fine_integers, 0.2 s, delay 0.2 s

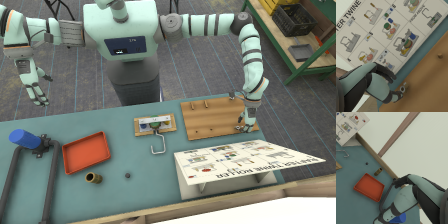R 449 -254 1096, 0 0 -100, 100 0 0, 81, tips 13 -10 103, 18 89 104, 3 90 105. L 592 476 871, 0 0 -100, -100 5 0, 30, tips 13 -18 104, 20 -61 106, 6 -60 106. Base. Camera 821 86 1545, -46 9 -88, 16 99 2
44904,-25432,109609,-22200,-22213,43,8060,1261,-1034,10330,1783,8898,10428,338,8962,10528,59195,47592,87081,-21625,22764,17,2999,1268,-1795,10440,1990,-6070,10574,552,-6037,10551,0,0,0

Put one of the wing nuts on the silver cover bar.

44900,-25415,109614,-22204,-22215,33,8060,1258,-1031,10331,1785,8896,10429,337,8961,10529,58728,47289,84907,-21632,22760,15,2919,1268,-1884,10440,1990,-5985,10575,549,-6044,10548,14,1,0
